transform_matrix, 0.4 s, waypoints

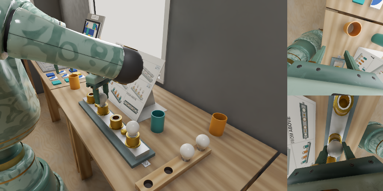R 383 -21 905, 1 0 -100, -91 -41 -1, 45. L 327 295 950, 1 0 -100, 100 -1 1, 61. Base. Camera 105 -676 1298, 54 70 -48, 80 -60 2
right matrix: 0.405 -0.914 0.008 0.383 -0.914 -0.405 -0.001 -0.021 0.004 -0.007 -1.000 0.905; gripper: 0.045
left matrix: 0.011 1.000 0.010 0.327 1.000 -0.011 -0.001 0.295 -0.001 0.010 -1.000 0.950; gripper: 0.061
base: 0.000 0.000 0.000

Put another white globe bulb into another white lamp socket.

right matrix: -0.371 -0.928 0.010 0.382 -0.929 0.371 -0.001 -0.021 -0.003 -0.009 -1.000 0.903; gripper: 0.042
left matrix: 0.011 1.000 0.008 0.327 1.000 -0.011 -0.001 0.294 -0.001 0.008 -1.000 0.950
base: 0.000 0.000 0.001
